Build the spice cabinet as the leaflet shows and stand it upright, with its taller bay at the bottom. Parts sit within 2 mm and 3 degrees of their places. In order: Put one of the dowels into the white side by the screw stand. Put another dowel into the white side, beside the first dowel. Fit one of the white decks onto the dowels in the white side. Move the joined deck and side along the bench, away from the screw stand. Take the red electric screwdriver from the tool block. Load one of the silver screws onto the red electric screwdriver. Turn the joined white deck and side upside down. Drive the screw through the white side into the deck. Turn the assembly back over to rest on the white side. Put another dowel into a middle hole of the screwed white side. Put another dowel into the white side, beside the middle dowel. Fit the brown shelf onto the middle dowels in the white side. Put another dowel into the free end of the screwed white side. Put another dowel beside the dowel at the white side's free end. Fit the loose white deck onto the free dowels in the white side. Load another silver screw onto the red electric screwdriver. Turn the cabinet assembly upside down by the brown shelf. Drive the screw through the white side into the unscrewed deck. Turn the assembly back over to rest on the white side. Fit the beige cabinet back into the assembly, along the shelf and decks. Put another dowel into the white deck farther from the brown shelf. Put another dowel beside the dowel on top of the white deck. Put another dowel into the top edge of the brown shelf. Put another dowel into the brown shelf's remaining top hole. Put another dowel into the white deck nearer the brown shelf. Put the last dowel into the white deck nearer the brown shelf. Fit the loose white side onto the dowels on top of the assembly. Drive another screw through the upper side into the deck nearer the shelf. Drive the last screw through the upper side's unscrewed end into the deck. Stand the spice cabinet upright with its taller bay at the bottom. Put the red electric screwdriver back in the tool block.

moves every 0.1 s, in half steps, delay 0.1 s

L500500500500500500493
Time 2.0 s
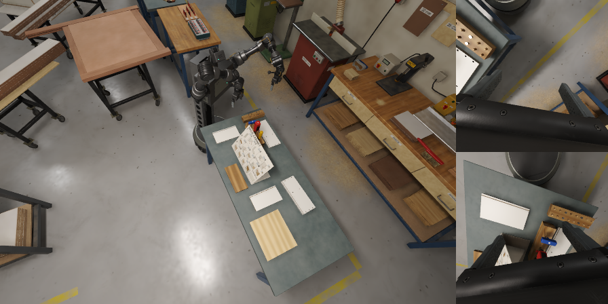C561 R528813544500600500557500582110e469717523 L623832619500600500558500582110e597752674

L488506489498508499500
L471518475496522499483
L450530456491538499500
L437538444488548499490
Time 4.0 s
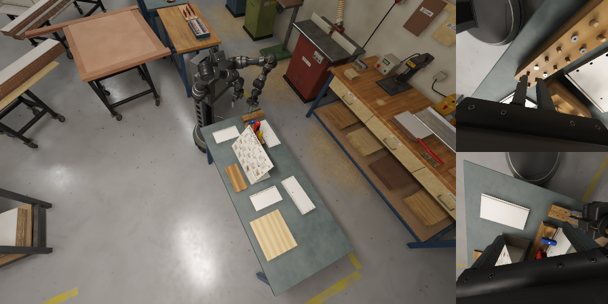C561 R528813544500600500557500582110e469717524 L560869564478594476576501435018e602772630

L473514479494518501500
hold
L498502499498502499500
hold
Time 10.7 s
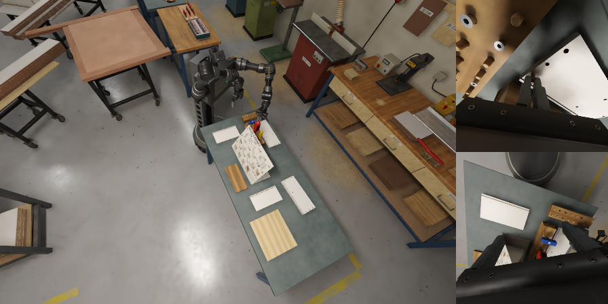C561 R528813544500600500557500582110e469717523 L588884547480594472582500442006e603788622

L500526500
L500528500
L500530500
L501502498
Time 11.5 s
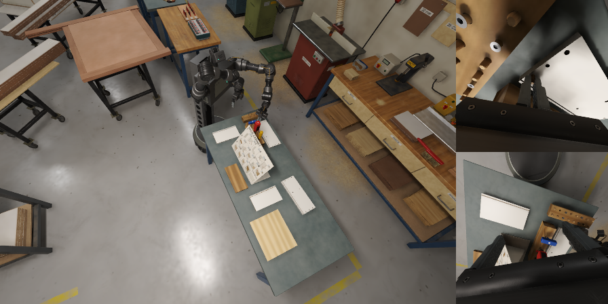C561 R529813544500600500557500582110e469717524 L588885547480594472582500442006e603789622

hold
hold
L499502502500500500510
hold
hold
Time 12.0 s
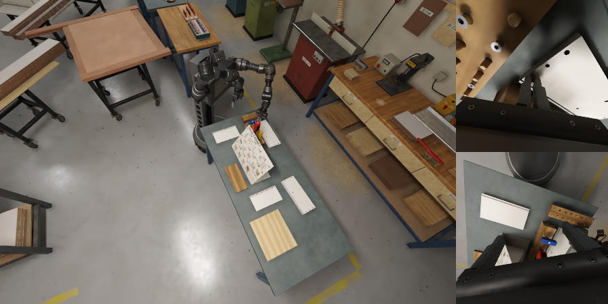C561 R528813544500600500557500582110e469717524 L588885547480594472582500443016e604789622

hold
L500492500
L499468502
L495442507
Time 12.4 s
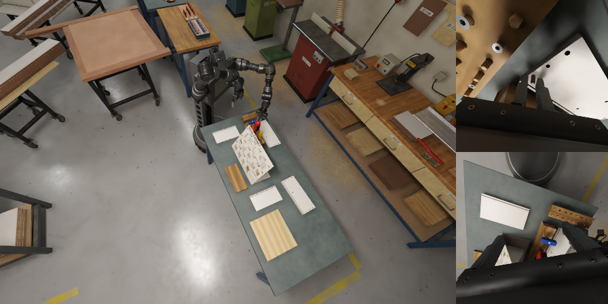C561 R528813544500600500557500582110e469717524 L588883548480594472582500443016e604788623

L484424520500504500503
L469420534500508500500e498434535
L456418553501512498500
L447430566501514498500
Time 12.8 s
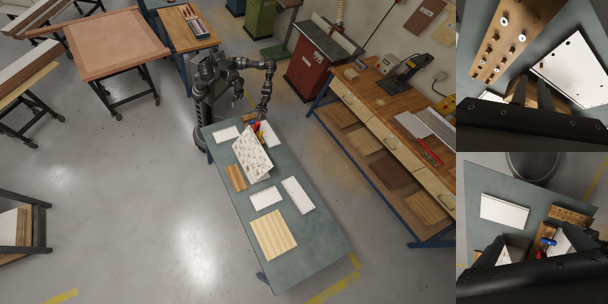C561 R528813544500600500557500582110e469717523 L581866555479594473579500438019e603775629

L442476574500516500500
L445522569502514501500
L458542554502512501500
L472534534502508501500
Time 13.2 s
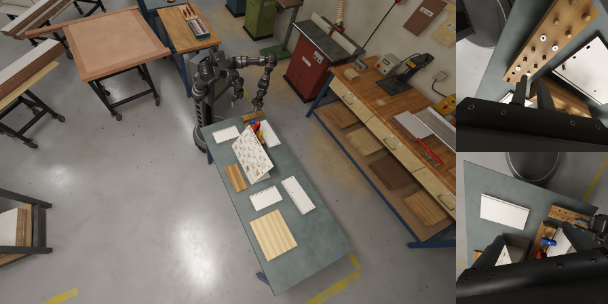C561 R528813544500600500557500582110e469717523 L572868567477594475573500432019e605774637

L487518515
L494506505
hold
hold
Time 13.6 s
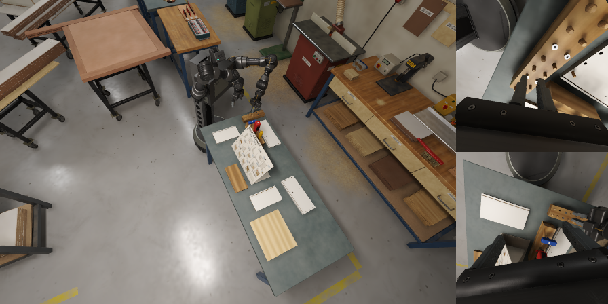C561 R528813544500600500557500582110e469717524 L570870569477594476572500431019e606776638

L503514499
L503528499e503514492
L501534498
L501528498
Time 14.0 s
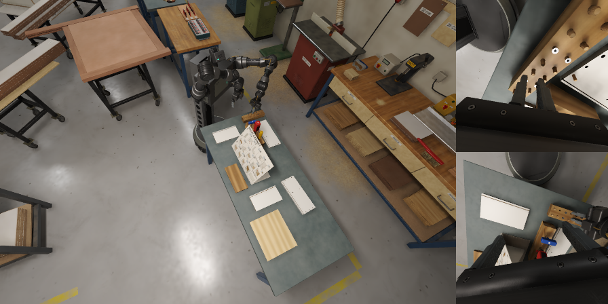C561 R528813544500600500557500582110e469717523 L571874568476594476572500431019e606778636

L500526500
L500522500
L500514500
L500506500
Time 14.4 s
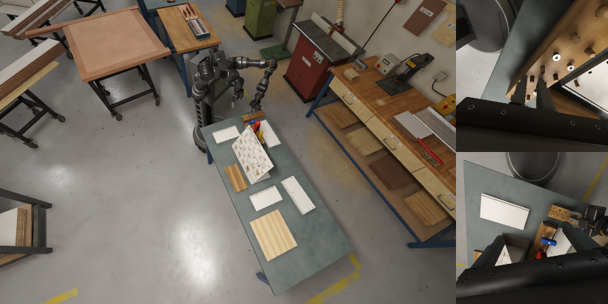C561 R528813544500600500557500582110e469717523 L571879568476594476572500431019e607781635

hold
L500500500500500500481
hold
hold
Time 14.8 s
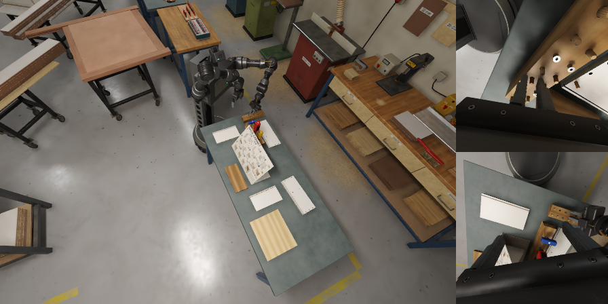C561 R528813544500600500557500582110e469717523 L571879568476594476572500431007e607781635

hold
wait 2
L500474500
L504452498
L521448490500496500500
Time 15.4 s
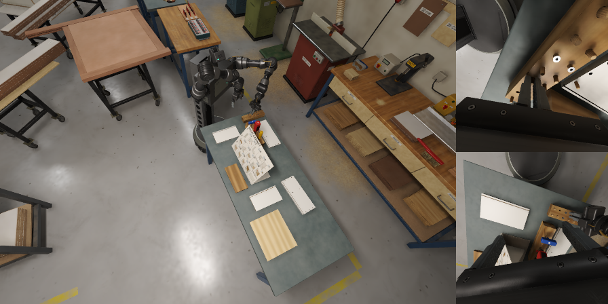C561 R529813544500600500557500582110e469717523 L571876568476594476572500431006e607778636

L545466480500494500500e496478509
L577486466500490500500e497492501
L601498456498486499500e498504492
L611506452498484499500e500514483
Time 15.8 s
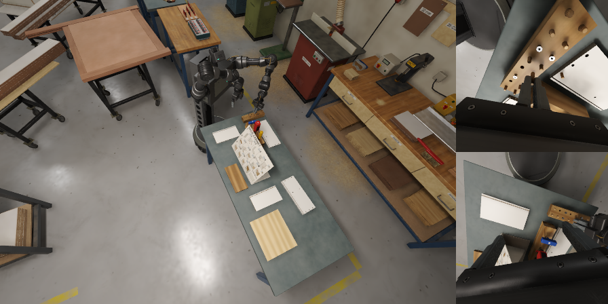C561 R528813544500600500557500582110e469717524 L582870564477594475575500434006e606776637

L607508455498486499500e498518474
L584516463498490499500
L560528473498492499500
L529538486
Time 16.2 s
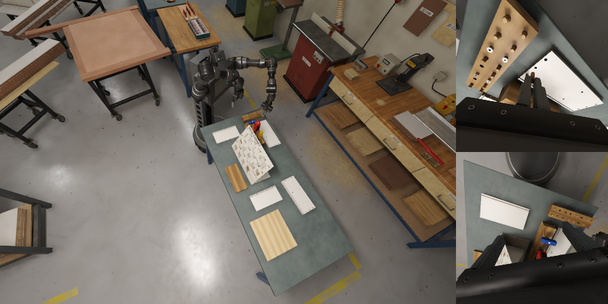C561 R528813544500600500557500582110e469717524 L602873555480594472581500441006e606781632

L511540495
L500526500
hold
L500500500
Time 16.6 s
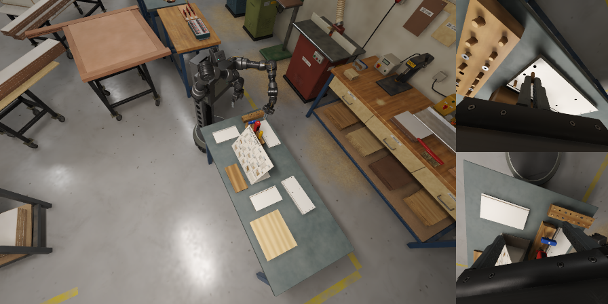C561 R529813544500600500557500582110e469717523 L603879554480594471582500442006e606785631

hold
hold
L502500501
L505500503
L507500505
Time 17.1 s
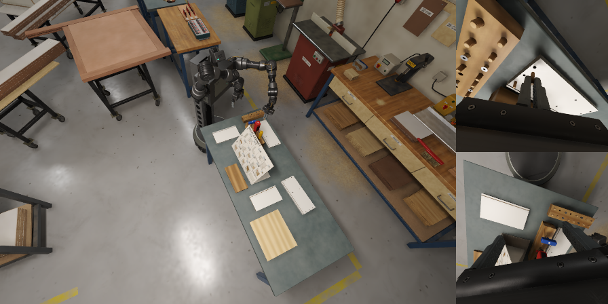C561 R528813544500600500557500582110e469717523 L604879555480594471582499442006e606785631

L505500503
L503500502
hold
hold
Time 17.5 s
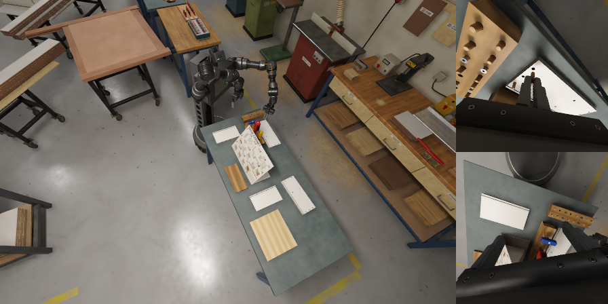C561 R528813544500600500557500582110e469717523 L604879555480594471582499442006e607785631

hold
L498500499
L497506498
L497510498
L498512499
L500512500
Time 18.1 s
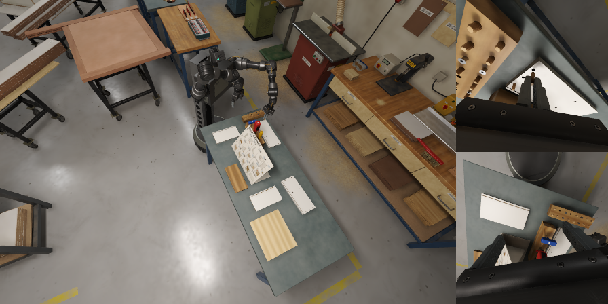C561 R528813544500600500557500582110e469717523 L604880555480594471582499442006e607786631

L500512500
L500512500
L500512500
L500512500
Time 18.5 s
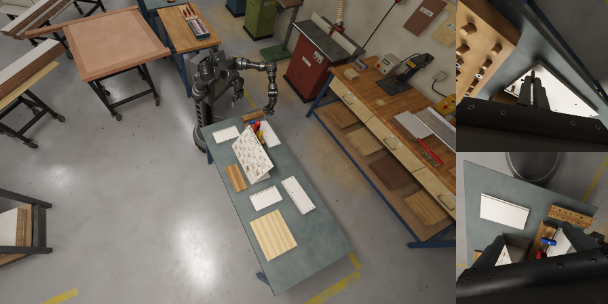C561 R528813544500600500557500582110e469717523 L604883555480594471581499442006e607788630

L500508500
hold
hold
L500500500
